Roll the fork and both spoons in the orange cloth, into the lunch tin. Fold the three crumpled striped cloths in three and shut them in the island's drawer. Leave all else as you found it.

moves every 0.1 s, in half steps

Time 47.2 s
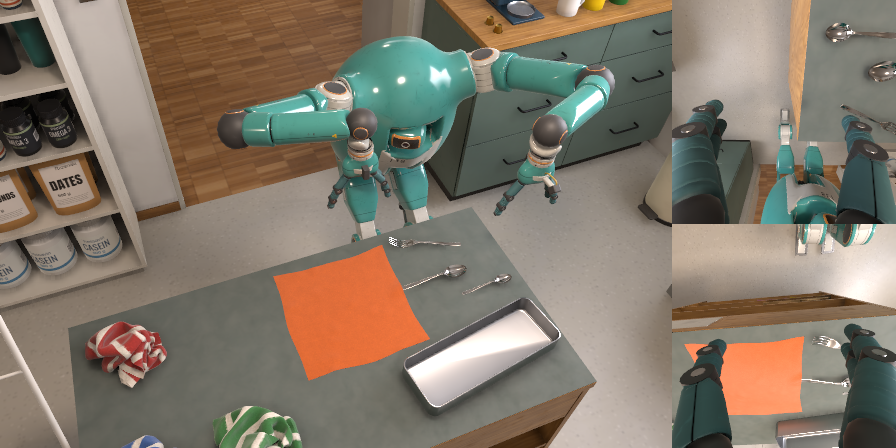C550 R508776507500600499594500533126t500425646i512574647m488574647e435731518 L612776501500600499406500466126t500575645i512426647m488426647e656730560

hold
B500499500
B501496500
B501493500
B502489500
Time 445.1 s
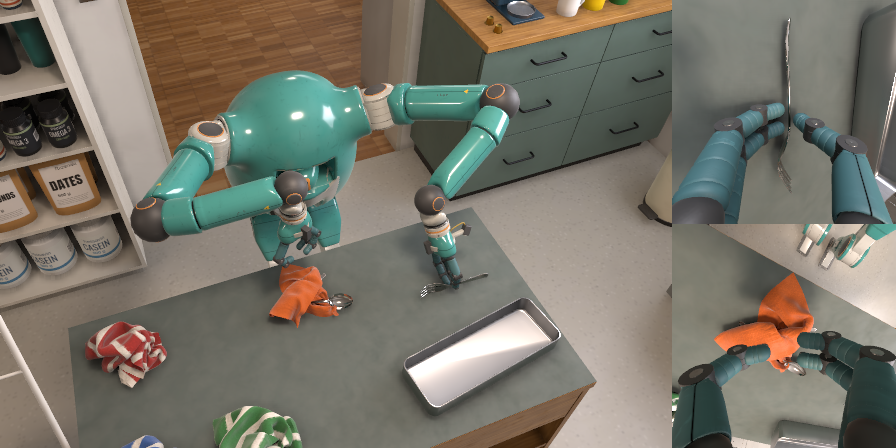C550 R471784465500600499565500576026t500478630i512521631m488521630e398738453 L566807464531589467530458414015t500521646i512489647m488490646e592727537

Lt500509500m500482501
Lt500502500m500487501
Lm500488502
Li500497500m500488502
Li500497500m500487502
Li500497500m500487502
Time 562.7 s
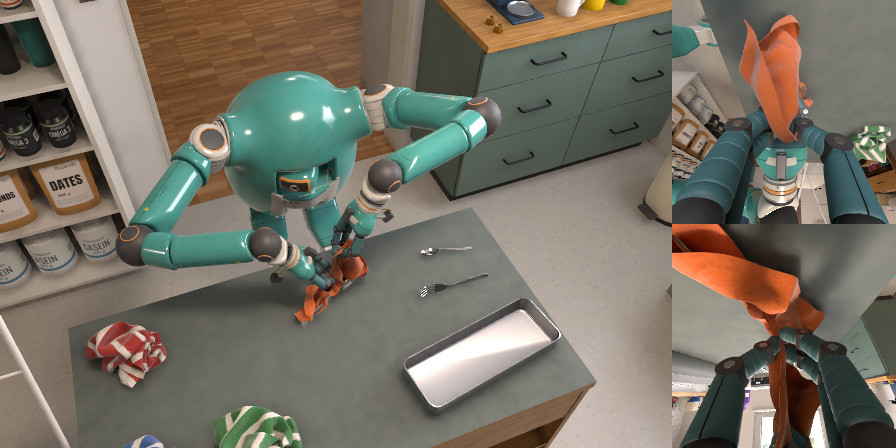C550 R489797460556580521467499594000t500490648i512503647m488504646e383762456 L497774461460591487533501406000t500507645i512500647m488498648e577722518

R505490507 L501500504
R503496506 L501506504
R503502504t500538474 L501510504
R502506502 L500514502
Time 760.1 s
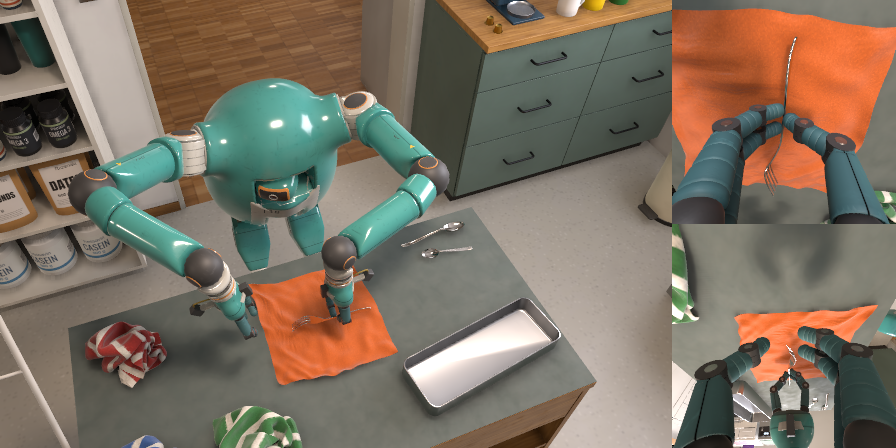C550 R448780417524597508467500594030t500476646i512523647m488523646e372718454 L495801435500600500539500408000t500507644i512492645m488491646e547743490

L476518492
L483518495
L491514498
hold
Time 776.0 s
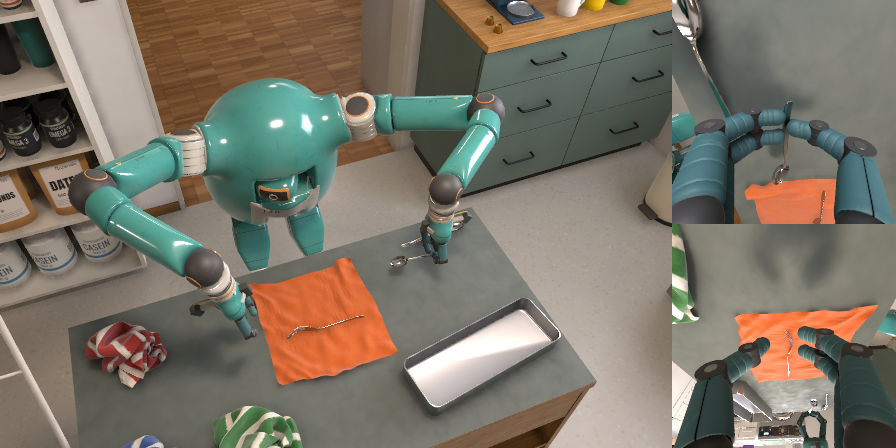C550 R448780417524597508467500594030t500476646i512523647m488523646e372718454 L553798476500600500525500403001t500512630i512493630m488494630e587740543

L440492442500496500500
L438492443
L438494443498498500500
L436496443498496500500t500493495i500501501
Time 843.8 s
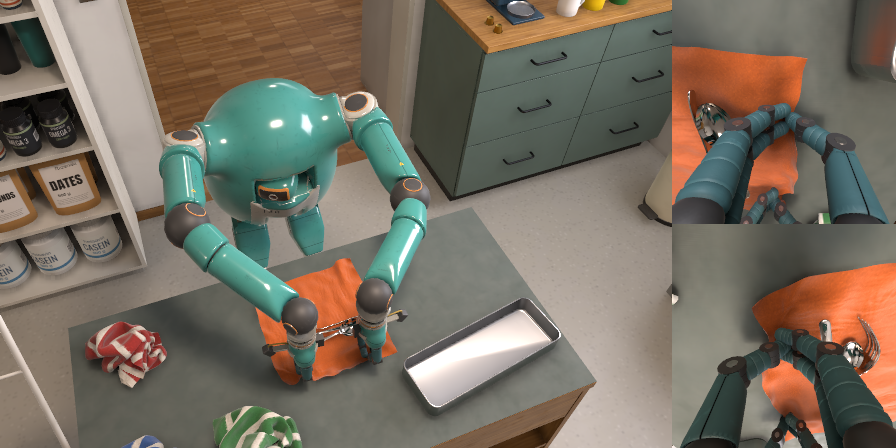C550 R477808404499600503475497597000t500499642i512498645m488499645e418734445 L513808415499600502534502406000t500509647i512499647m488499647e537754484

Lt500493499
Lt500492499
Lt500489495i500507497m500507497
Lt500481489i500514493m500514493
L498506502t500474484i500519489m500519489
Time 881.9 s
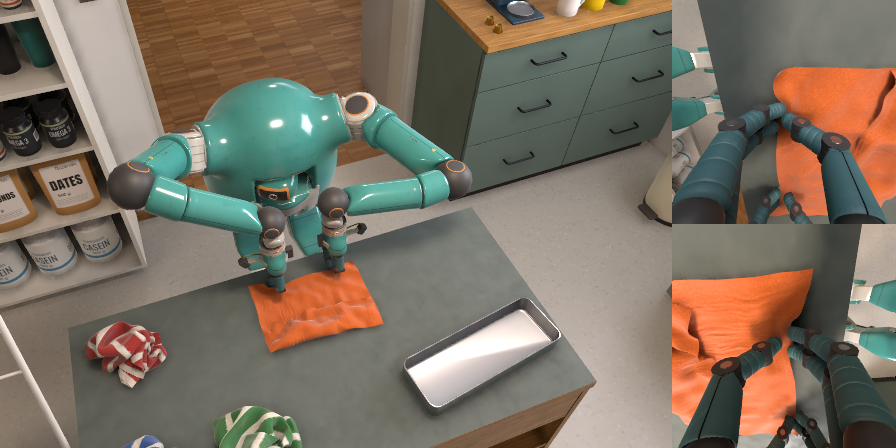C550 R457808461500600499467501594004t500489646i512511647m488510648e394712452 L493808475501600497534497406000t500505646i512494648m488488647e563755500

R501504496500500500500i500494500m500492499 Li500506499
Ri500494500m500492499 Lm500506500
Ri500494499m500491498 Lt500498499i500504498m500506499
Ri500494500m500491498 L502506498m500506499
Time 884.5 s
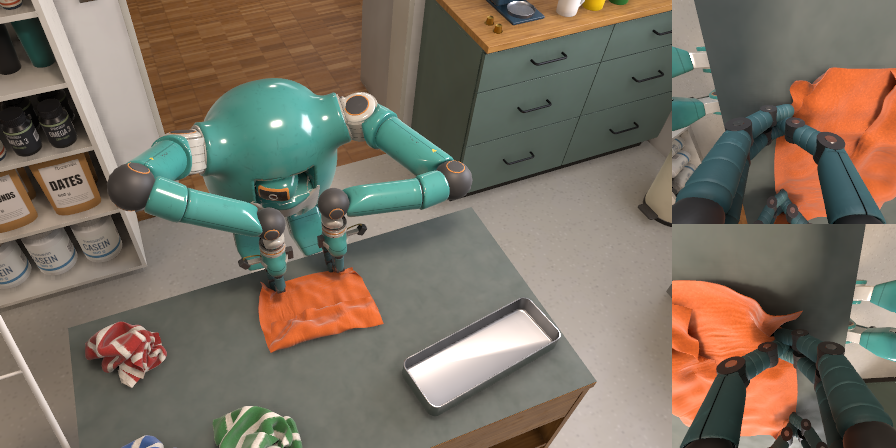C550 R458808461501600499467502594000t500497643i512498644m488499645e394712452 L493809475501600497534497406000t500498643i512503644m488498645e563755500

hold
hold
L500506498
hold
hold
L500504498
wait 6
R502500498 L502500498502500500500
R501494496 L501496496
R503490495502500500500 L501492494
R503488495 L501488496502502502500
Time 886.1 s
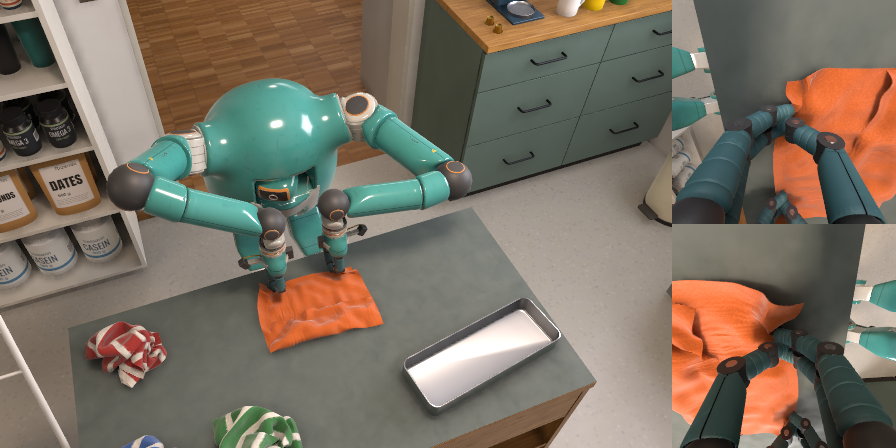C550 R458807460501600499467501594000t500498643i512497644m488500645e393712452 L493807474501600498534498406000t500498643i512503644m488497645e563755500

R501488496 L501488496
R501488496500500502500 L503488495
R501488496502500502500i500489494 L501488496502500500500
R501490496 L501490496
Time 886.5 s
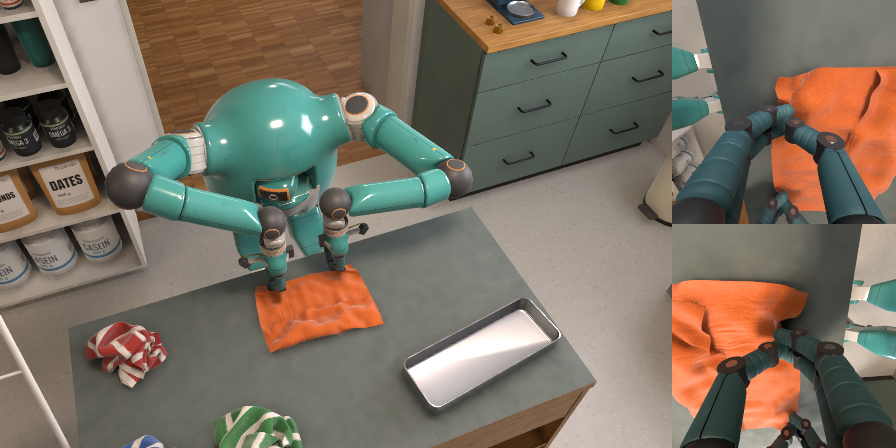C550 R458805459500600500467500594000t500497643i512497644m488500645e392712452 L494805473501600499533499406000t500498643i512503644m488497645e563754500

R502494498 L500494498502500502500
Lt500507502i500493502m500498501
R500500500 L502500500500500500500
Lt500507502i500493502m500497501
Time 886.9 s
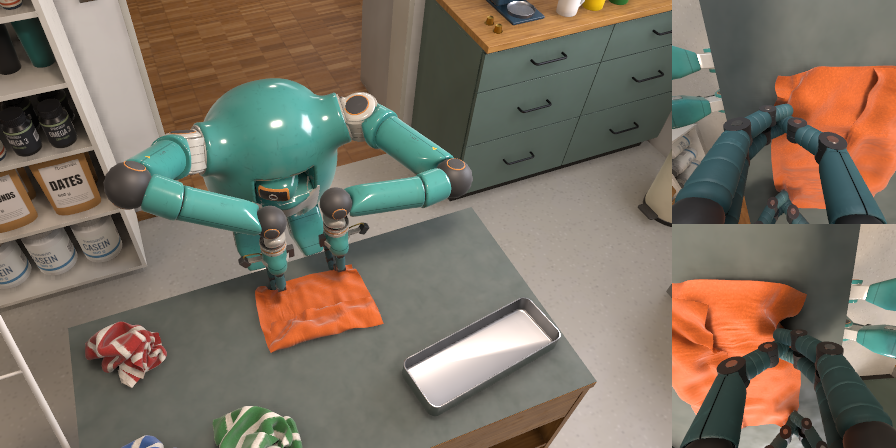C550 R458804459500600500467500594000t500497643i512497644m488500645e392711452 L494804473500600500533500406000t500501644i512501645m488496646e563753500

Lt500504501i500495502m500500501
Lt500504501i500495502
hold
Lt500505501i500494502m500499500
hold
Lm500499500
Lt500504501
hold
Li500493502
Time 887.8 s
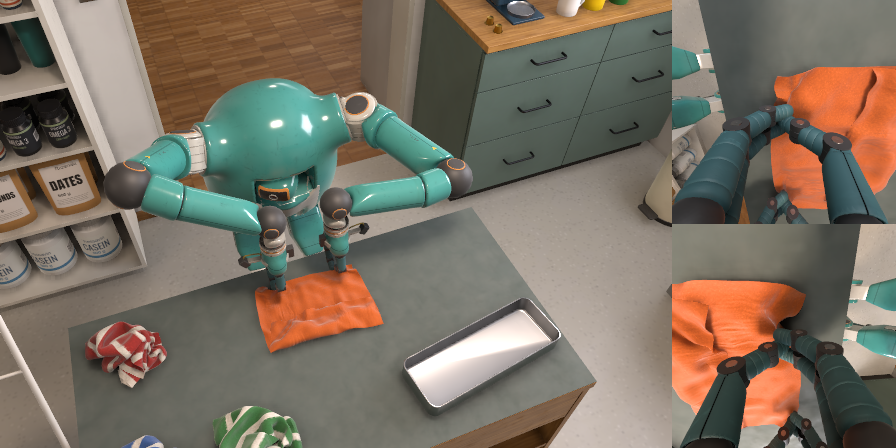C550 R458804459500600500467500594000t500497643i512497644m488500645e392711452 L494804473500600500533500406000t500502642i512502644m488496646e563753500

Lt500505501i500492503
hold
Lt500506501i500491503
hold
hold
hold
hold
hold
hold
hold
hold
hold
Lm500501500
hold
hold
hold
hold
hold
hold
hold
hold
Lm500501499
hold
hold
hold
hold
hold
Lt500506502
hold
hold
Li500490504
hold
hold
Lm500501500
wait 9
Lm500502499
hold
hold
Lm500501500
Lt500505502
hold
hold
hold
hold
hold
L506500501500504500500t500507502i500489504m500500499
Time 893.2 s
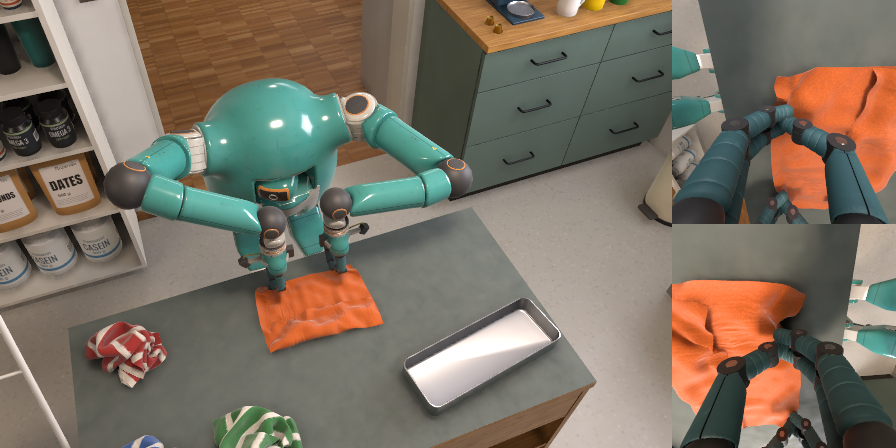C550 R458804459500600500467500594000t500497643i512497644m488500645e392711452 L494804473500600500533500406000t500503641i512502643m488496646e563753500

L510498500498510500500t500515503i500481505m500493500
L512498500498512500500t500525504i500472506m500483501
L512498500500512498500t500528503i500473504m500479501
L512500500500512498500t500517501i500481501
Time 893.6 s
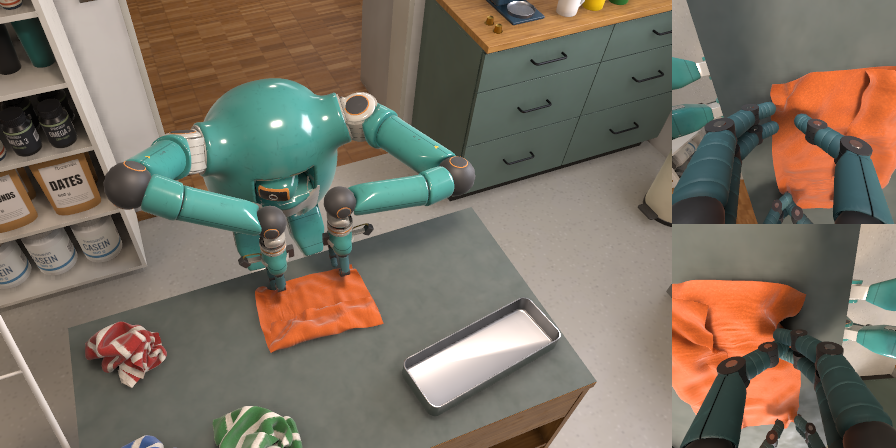C550 R458804459500600500467500594000t500497643i512497644m488500645e392711452 L496804473501600499525499403026t500524644i512479648m488483647e565753502

L510500498498512500500t500507500i500491499
L508500498498510500500t500500501i500497499m500496500
L508500498500510500500t500498501
L506502499i500501500
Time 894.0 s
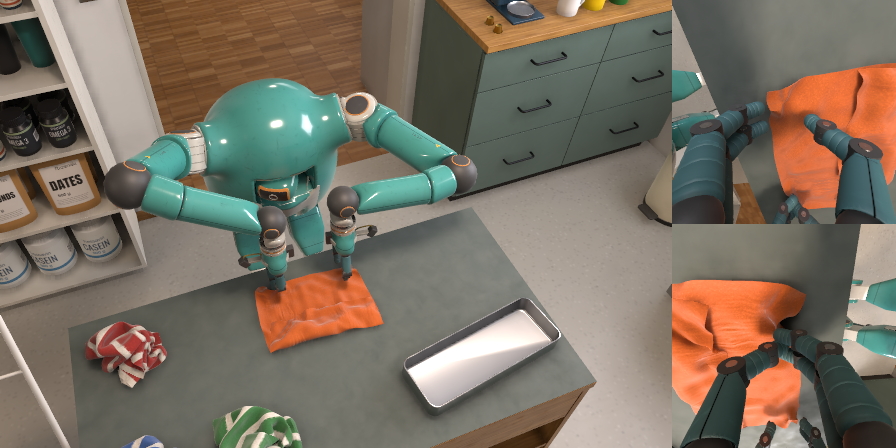C550 R458804459500600500467500594000t500497643i512497644m488500645e392711452 L498804472501600498517498402041t500531645i512471647m488475647e566753503

L504506501t500498500
L504508501i500502499
L504510499
L502514500t500499500
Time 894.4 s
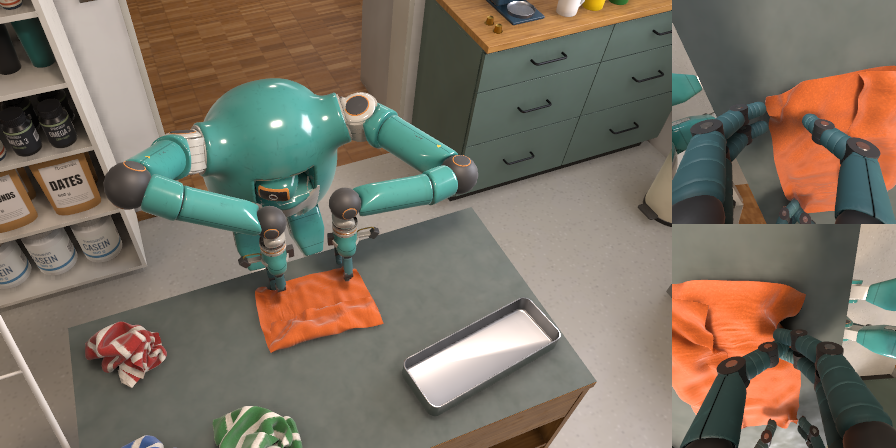C550 R458804459500600500467500594000t500497643i512497644m488500645e392711452 L499805472500600499517499401039t500529645i512473647m488474647e567754504

L500514500
L500508500
Lt500499501i500501500
hold
hold
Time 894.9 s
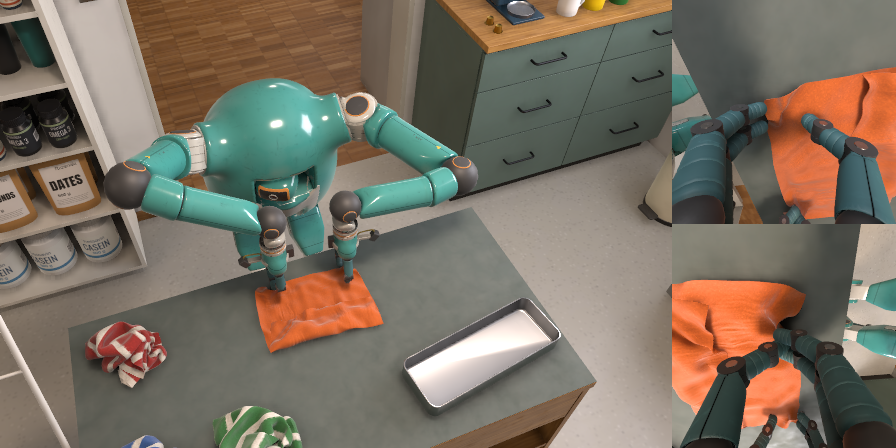C550 R458804459500600500467500594000t500497643i512497644m488500645e392711452 L500807472501600499517499401037t500528646i512474647m488474647e567755504

Lt500499500
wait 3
L500504500
L500506500
L500506500
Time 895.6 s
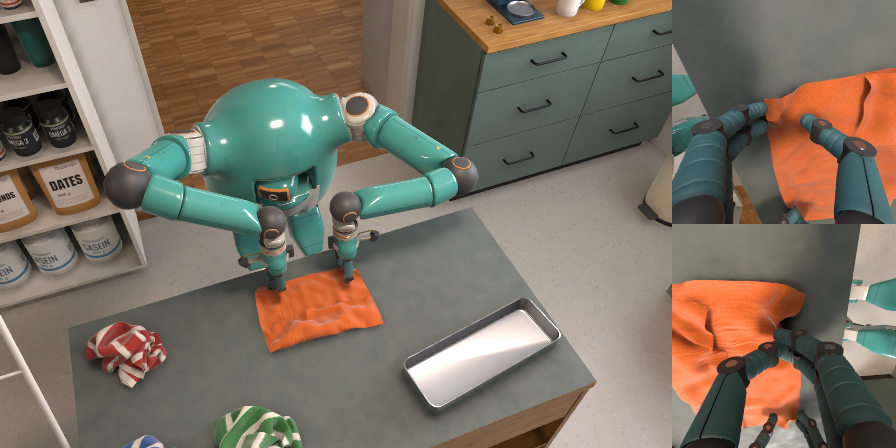C550 R458804459500600500467500594000t500497643i512497644m488500645e392711452 L500808472501600499517499401036t500527646i512474647m488474647e567756504

L500506500
L500508500
L500508500
hold
hold
hold
hold
Lm500499501
hold
hold
hold
hold
Li500500501
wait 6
Lt500499500
hold
Lm500498501
hold
hold
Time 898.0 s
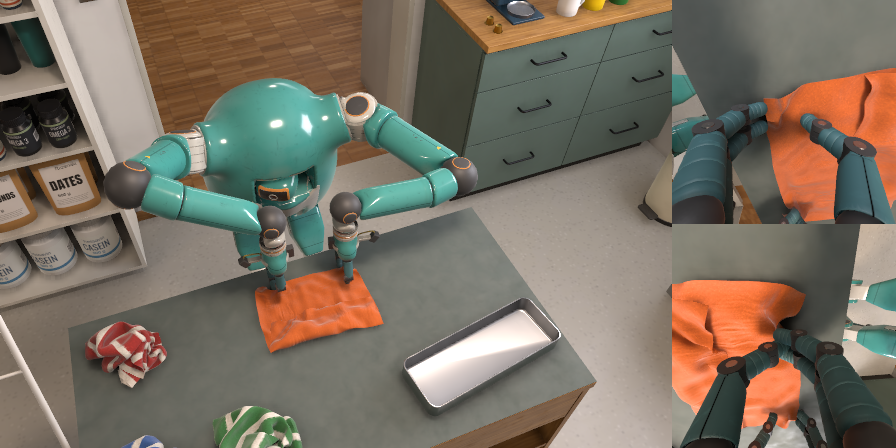C550 R458804459500600500467500594000t500497643i512497644m488500645e392711452 L500808472500600499517499401036t500527646i512474646m488474647e567756504

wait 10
Li500499500
Li500499500
Li500500499
Li500500499
Li500501500
Li500500501
Lm500498501
hold
hold
hold
hold
hold
hold
Lt500500499
hold
hold
Lt500500501
Lt500500501
Lm500497501
Lt500499500i500501500m500499500
Lt500495500i500505500m500504500
Lm500505500
Lt500495500
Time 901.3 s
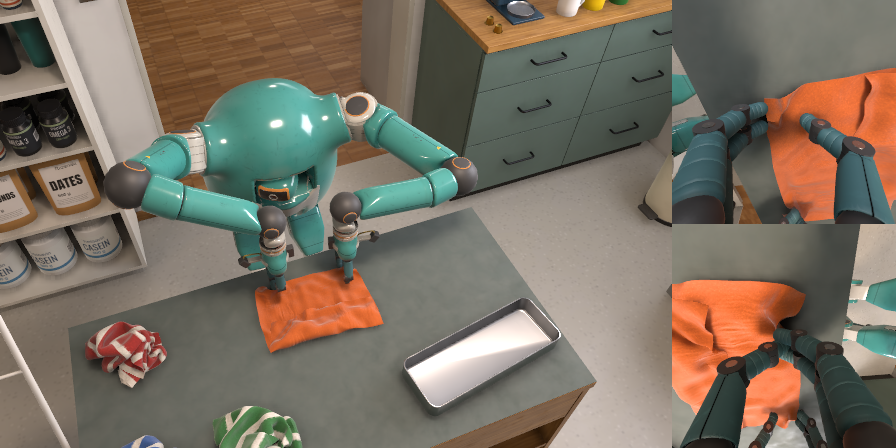C550 R458804459500600500467500594000t500497643i512497644m488500645e392711452 L500808472500600499517499401034t500526646i512475647m488475647e567756504

L500506500t500500499i500506500m500505500
Lt500501500m500506500
Li500506500
Li500506499m500506499
Li500507499m500507499
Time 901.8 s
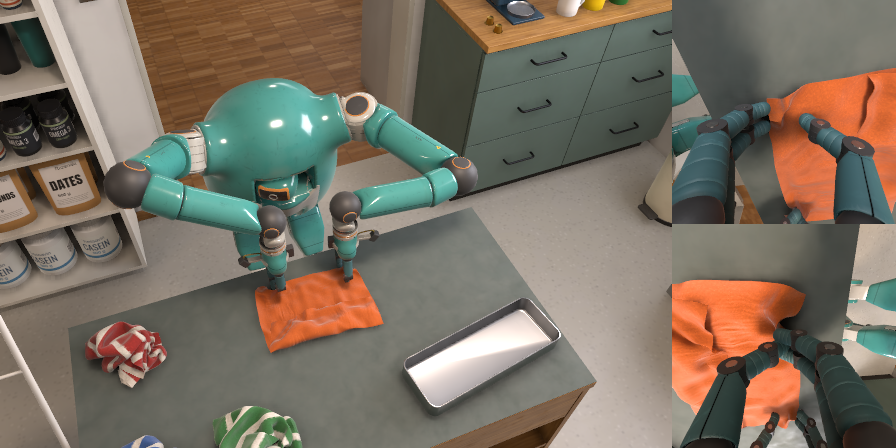C550 R458804459500600500467500594000t500497643i512497644m488500645e392711452 L499808473500600499516499401031t500526646i512477647m488478647e567756504

hold
Lm500505500
L501504496m500504500
Lm500504500
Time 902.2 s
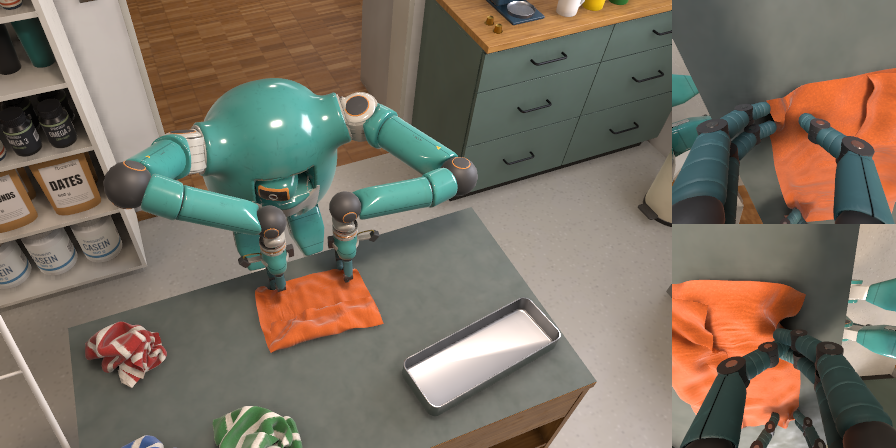C550 R458804459500600500467500594000t500497643i512497644m488500645e392711452 L499808473501600499517499401027t500525646i512478647m488485646e567756504

L501506496i500507499m500505500
Li500506500m500505500
Lm500505500
Li500505500m500501500
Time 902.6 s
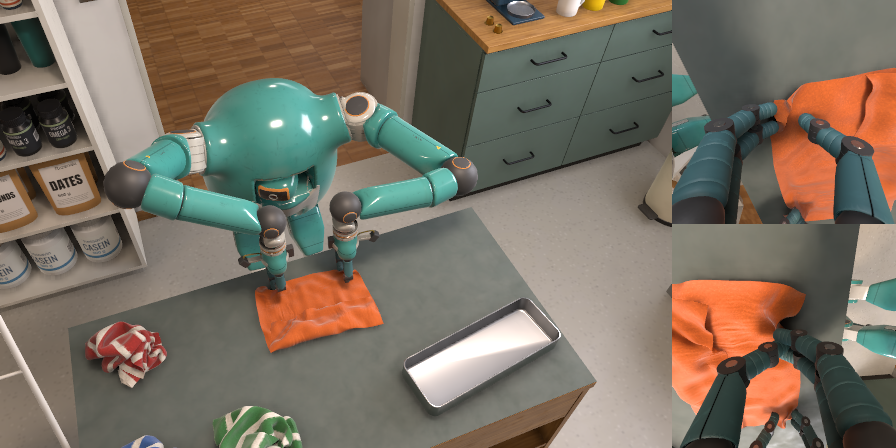C550 R458804459500600500467500594000t500497643i512497644m488500645e392711453 L499808473500600499516499401022t500525646i512485647m488487647e567756504

Li500506500
Li500506500
L500506498i500506500
Li500506500
Li500507500
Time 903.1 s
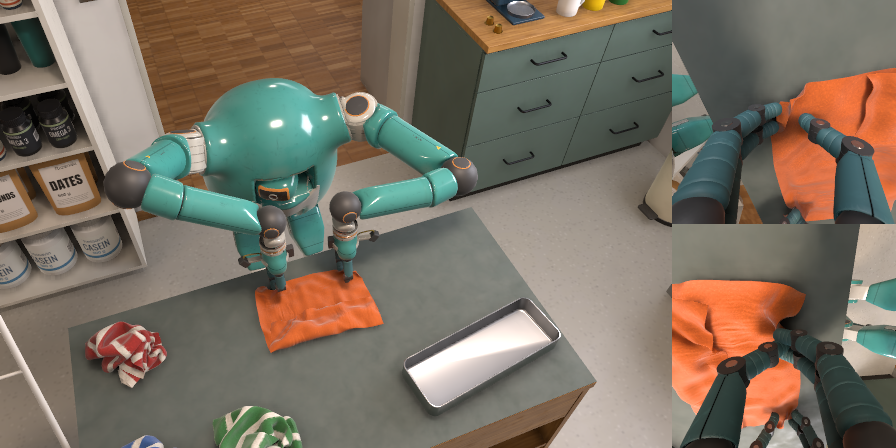C550 R458804459500600500467500594000t500497643i512497644m488500645e392711452 L499808473501600499517499401019t500525646i512491648m488487647e567756504

Li500507499
Li500508499
Li500509499m500499500
L501506496498500500500
Lt500494498i500508496m500505498
Lt500484495i500514493m500512496
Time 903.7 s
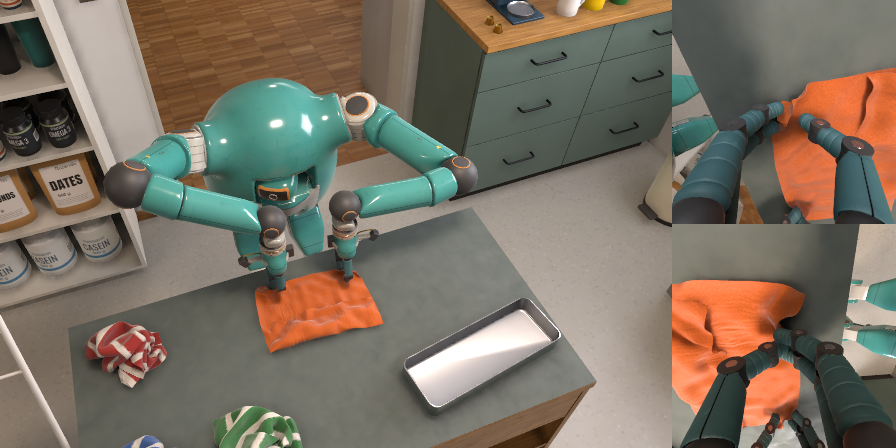C550 R458804459500600500467500594000t500497643i512497644m488500645e392711452 L499808473501600499517499401017t500524646i512492649m488488646e567756504

L501506494t500477491i500520489m500518493
Lt500480491i500515491m500516493
L500502500t500484493i500514493m500511495
L500506502
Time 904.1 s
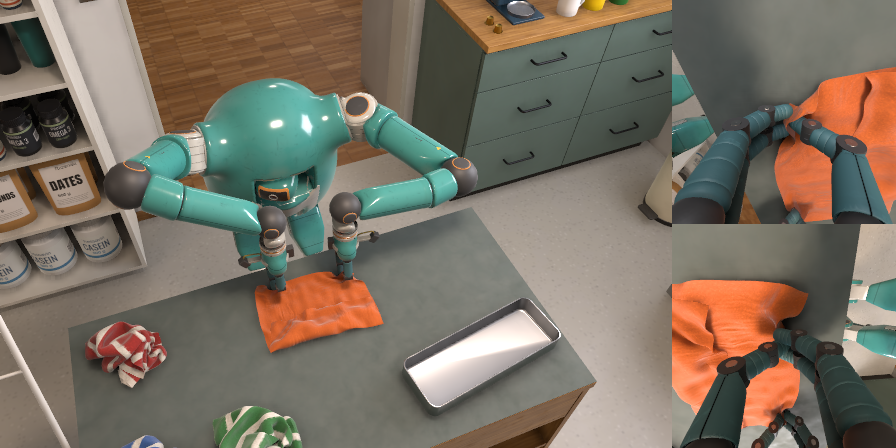C550 R458804459500600500467500594000t500497643i512497644m488500645e392711452 L499809472501600498517498401000t500514642i512501644m488500642e567756504

L500506500
L500508500i500515493m500508496
hold
L500506500
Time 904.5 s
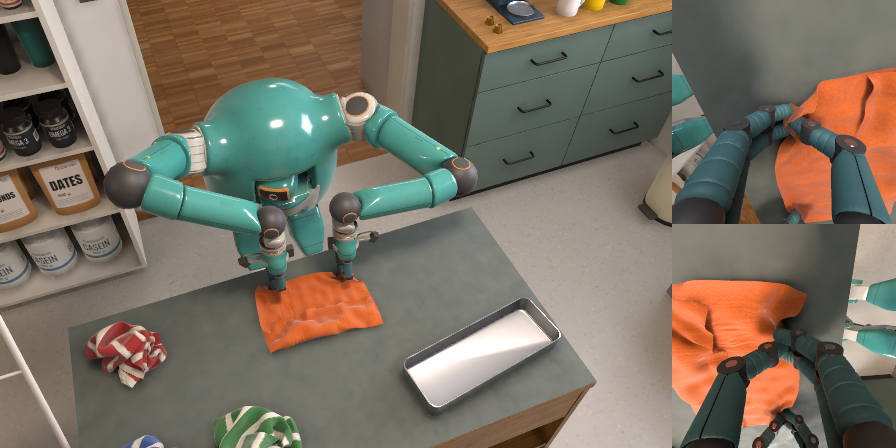C550 R458804459500600500467500594000t500497643i512497644m488500645e392711453 L499809472501600498517498401000t500513642i512501645m488500642e567756504

hold
Lt500484493
hold
Lm500509496
Li500515492
L500506500
Li500516492
hold
hold
hold
hold
Lt500483492
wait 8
R502496498 L502500498502498500500
R501494496 L501494496502496500500
R501492496 L501488496500496502500
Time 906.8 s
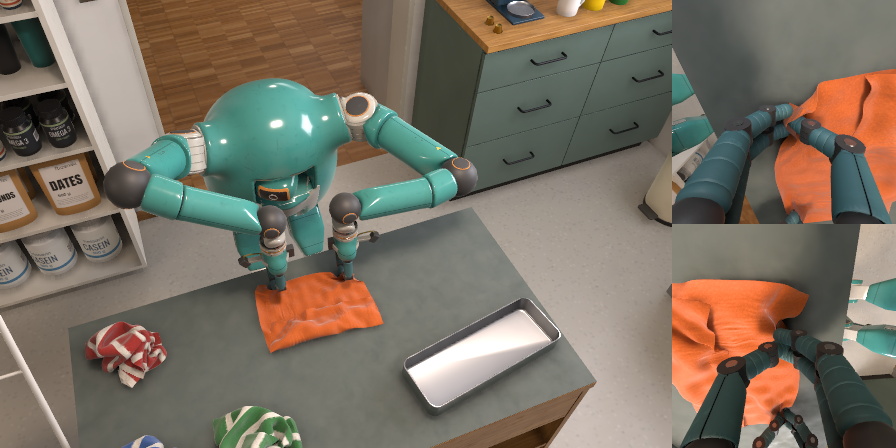C550 R458803458500600500467500594000t500497643i512497644m488500645e392711453 L500808472501600499518499402000t500513643i512501645m488501643e567756503

R500492498 L501486496500496502500m500509495
R502492498 L501486496502496500500
R502492498 L501486494502496500500
R501492496 L501486494500494500500
